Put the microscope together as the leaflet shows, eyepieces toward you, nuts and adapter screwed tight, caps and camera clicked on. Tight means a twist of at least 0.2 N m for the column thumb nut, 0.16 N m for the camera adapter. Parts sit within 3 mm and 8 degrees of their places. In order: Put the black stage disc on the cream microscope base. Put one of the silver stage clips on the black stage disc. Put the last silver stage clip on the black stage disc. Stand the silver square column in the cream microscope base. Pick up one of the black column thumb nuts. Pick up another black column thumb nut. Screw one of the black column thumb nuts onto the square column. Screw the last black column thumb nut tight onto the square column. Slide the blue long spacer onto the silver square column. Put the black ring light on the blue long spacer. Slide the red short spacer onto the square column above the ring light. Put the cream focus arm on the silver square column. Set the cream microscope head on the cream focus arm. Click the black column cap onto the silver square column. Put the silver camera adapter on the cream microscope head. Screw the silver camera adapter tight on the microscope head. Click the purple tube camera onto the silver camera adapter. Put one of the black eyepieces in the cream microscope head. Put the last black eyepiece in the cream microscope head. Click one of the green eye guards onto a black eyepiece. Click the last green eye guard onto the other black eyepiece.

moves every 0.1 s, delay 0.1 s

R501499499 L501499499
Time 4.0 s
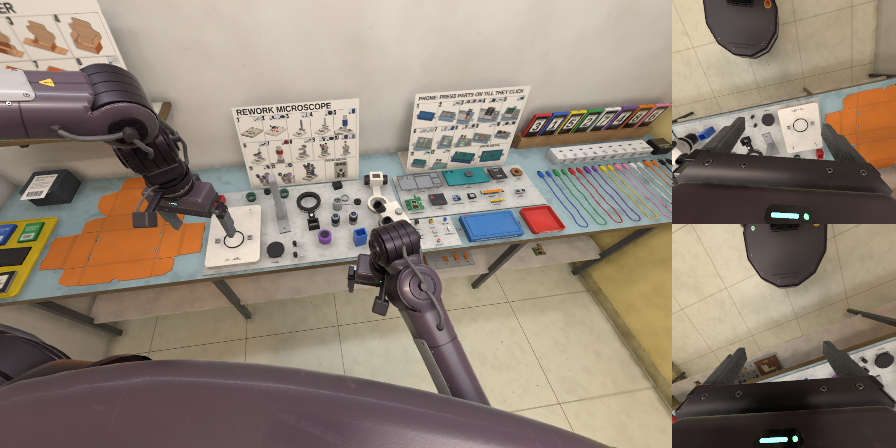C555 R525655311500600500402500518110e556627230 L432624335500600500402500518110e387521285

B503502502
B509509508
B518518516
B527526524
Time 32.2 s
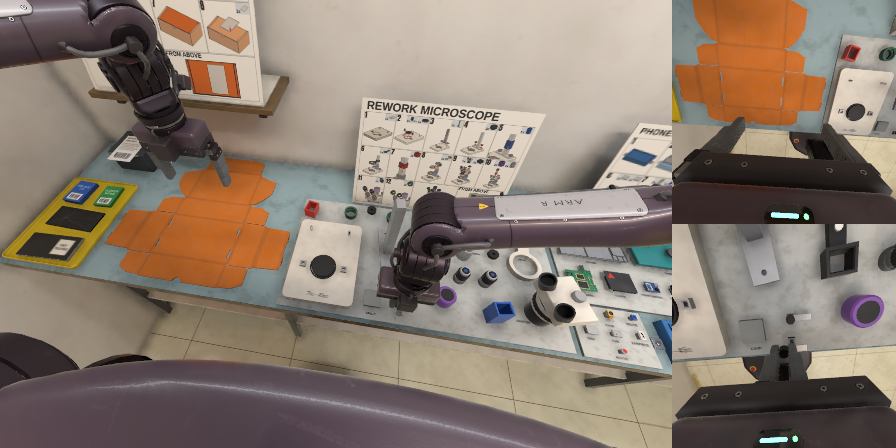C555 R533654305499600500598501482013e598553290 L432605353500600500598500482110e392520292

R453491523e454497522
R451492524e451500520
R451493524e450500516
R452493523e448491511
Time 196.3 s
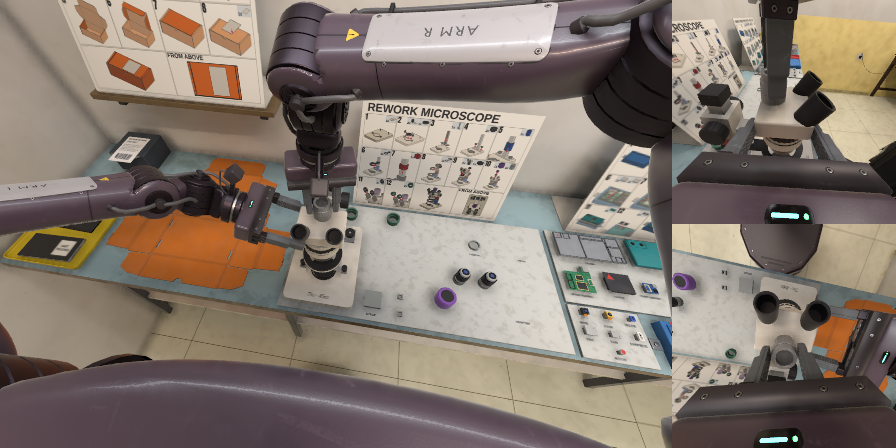C555 R495608335499600500401499490038e558522297 L487619332593534486485502401075e380553285

hold
R501500498500497500500
R501500498500485500500
R501499499500471500500
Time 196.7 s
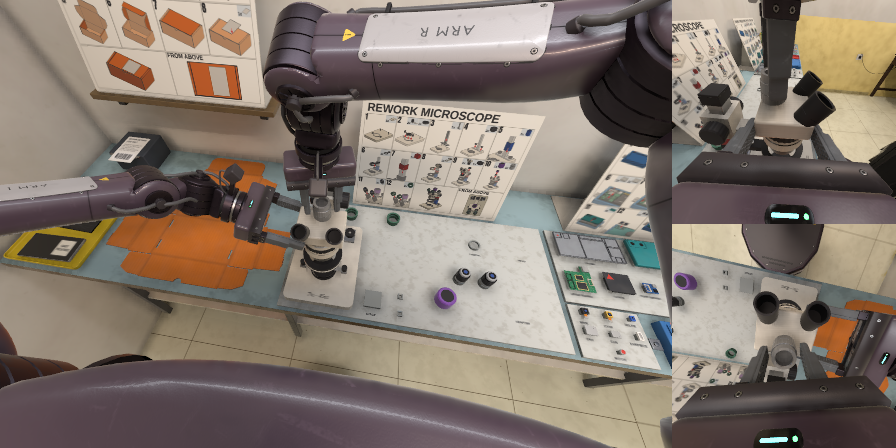C555 R495608335500600500401500488045e558522297 L487619332593534486485502401075e380553285

R501499499500458500500e494488494
R501499498500449500500
R501499498500445500500
R501499498500444500500e490486492
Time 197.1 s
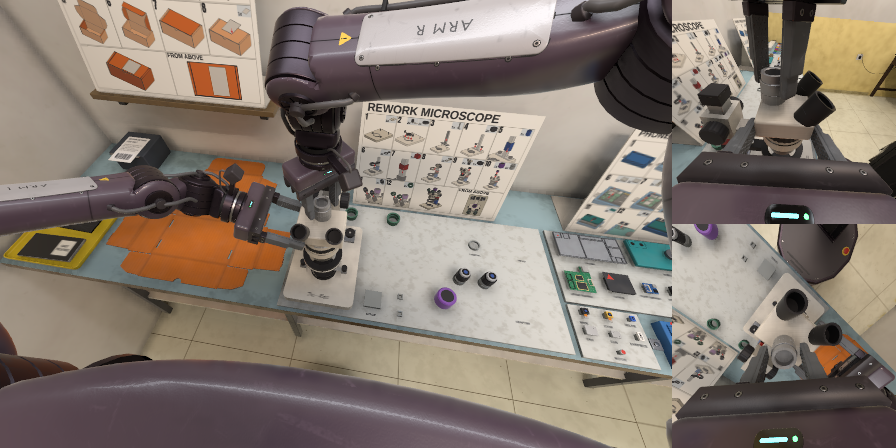C555 R495608335500600500425500434045e556517294 L487619332593534486485502401075e380553285

R502499499501445500500
R501499499501445500500
R501499498500444500500e487487490
R501499499500444500500
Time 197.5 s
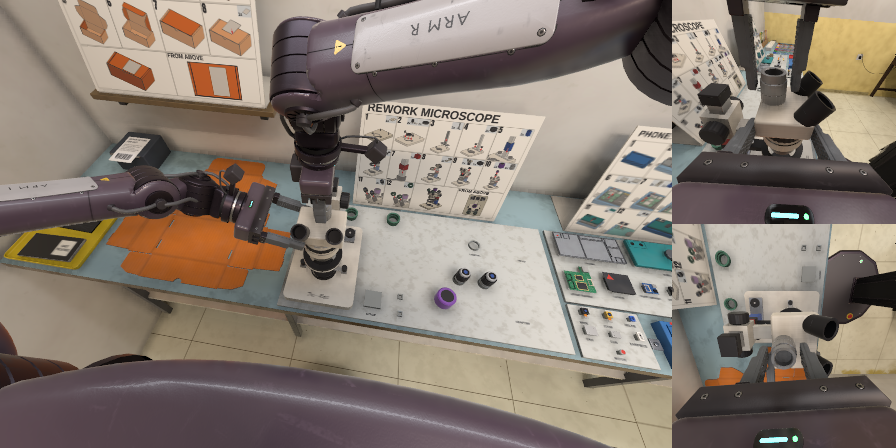C555 R495608335500600500502500400045e552511291 L487619332593534486485502401075e380553285

R501499498500444500500
R501499498500444500500
R501499499501445500500e495498498
R501499499501445500500e499502502
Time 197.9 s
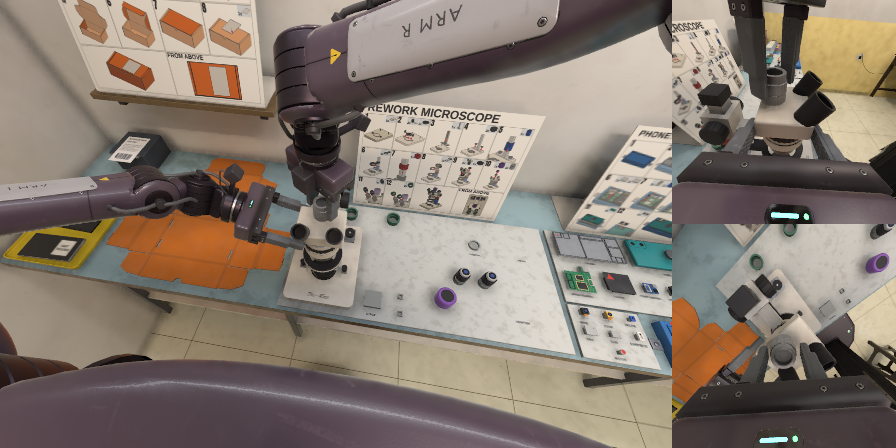C555 R495608335501600500570499429045e548505286 L487619332593534486485502401075e380553285

R502500499500445500500e499502502
R501500498500444500500e498502501
R501499498500444500500e498501500
R501499499501444500500e498500500
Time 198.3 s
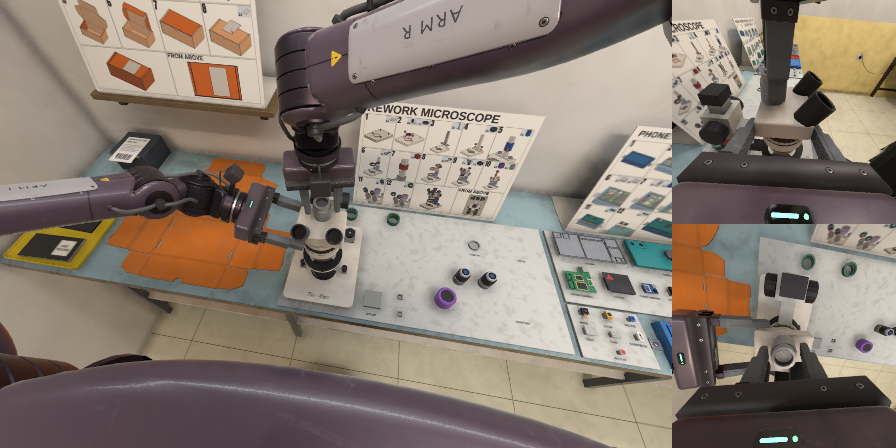C555 R495608335501600501598499517045e548505286 L487619332593534486485502401075e380553285

R501499499501444500500e498501501
R501499498500445500500e499502501
R501499498500445500500e499502501
R501499499500446500500e498501501
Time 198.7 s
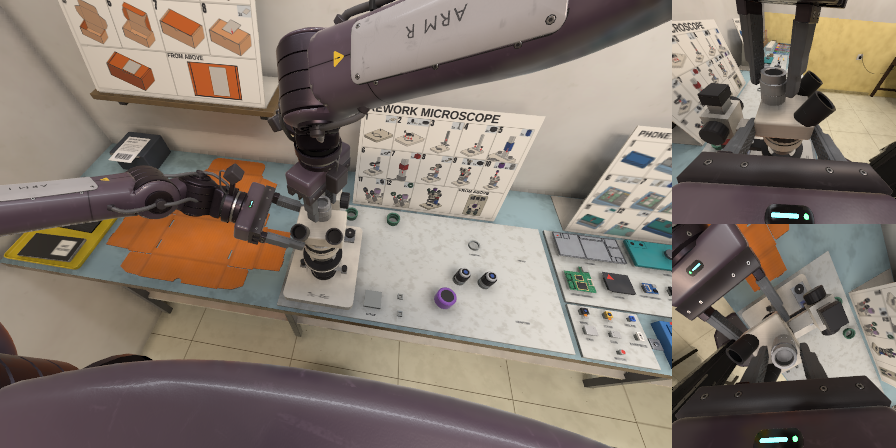C555 R495608335500600502560499580045e548504286 L487619332593534486485502401075e380553285

R501499499500454500500e498502502
R501499499500465500500
R501499499500480500500
R501499498
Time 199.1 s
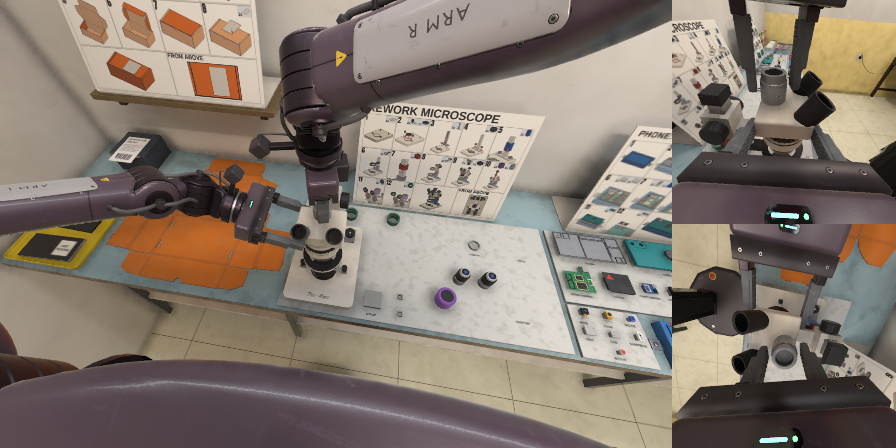C555 R495608335499600501489499599045e548504285 L487619332593534486485502401075e380553285

hold
hold
R501500499500500500483
hold
hold
